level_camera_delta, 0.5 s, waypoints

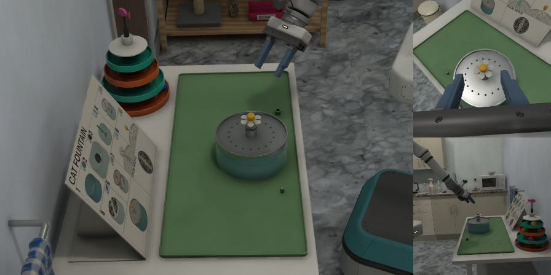R 108 983 1454, -51 68 -53, -72 0 69, 53. Camera 1241, -3 64 77, 100 5 0

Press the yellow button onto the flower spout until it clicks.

R499501499500500499517
